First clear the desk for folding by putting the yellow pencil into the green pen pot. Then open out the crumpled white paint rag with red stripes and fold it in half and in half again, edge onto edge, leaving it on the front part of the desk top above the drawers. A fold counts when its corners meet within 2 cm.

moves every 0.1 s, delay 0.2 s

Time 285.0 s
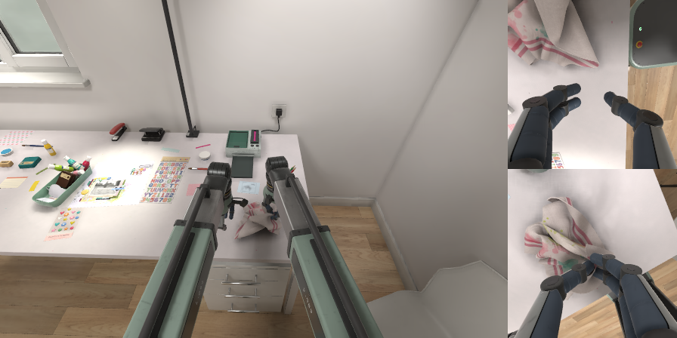C542 R517683396501600499581499441000t500494646i512505647m488505648e522621372 L473679385500600500480500402033t500526646i512475647m488476647e470617360

hold
R504495498500502500500
R508488495501505500500
R518476489501509500500
R526465484501514500500
R533457480500517500500
R536456479500519501500 L501499499
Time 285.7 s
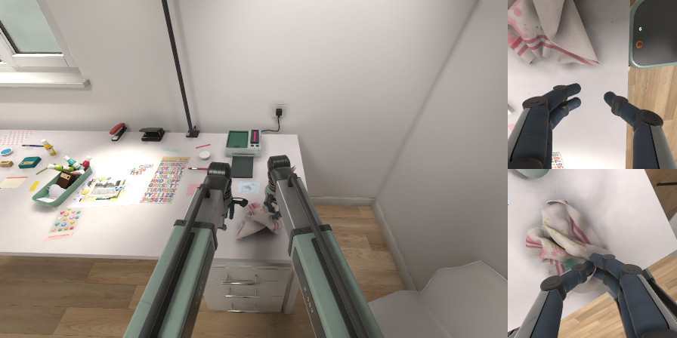C542 R520680395501600500578499438000t500494646i512505647m488505648e523618370 L473679385500600500480500402033t500526646i512475647m488476647e470617360

R540463478500519501500 L504499499
R543474477500519500500 L508499499500499500500
R547488475500518500500 L514499499500498500500
R551500474500518500500 L518499500500497500500
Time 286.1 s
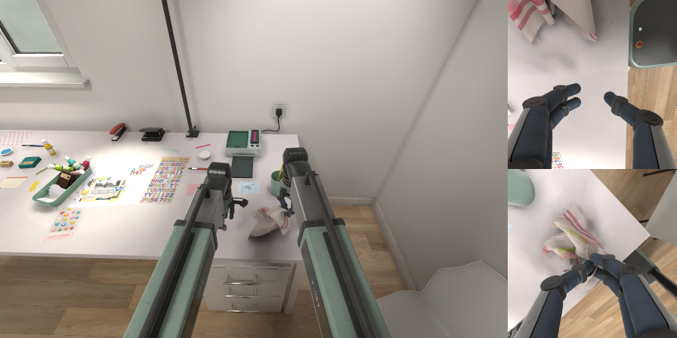C542 R531667389500600500564500424000t500494646i512505647m488505648e533608364 L474679385500600500480500402033t500526646i512475647m488476647e471617360

R552508474500517500500 L521499500500497500500
R550513476499517500500 L522499500500497500500
R543519480499514499500t500535475 L523500499500497500500
R535524484499511499500 L526500499500497500500
